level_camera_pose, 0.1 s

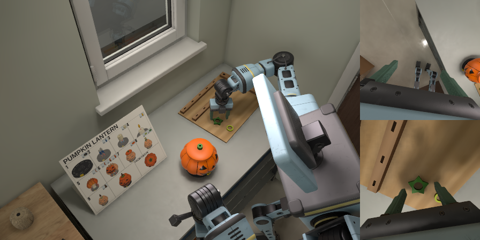R 199 1216 1042, 0 100 0, 100 0 8, 72. L 61 955 352, 0 100 0, -5 0 100, 110. Base. Camera 1262, 0 77 64, 100 1 0
R550804511500600500600500508072 L515739338500600500495500600110 B500500500

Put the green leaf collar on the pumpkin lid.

R550805510499600500600501508072
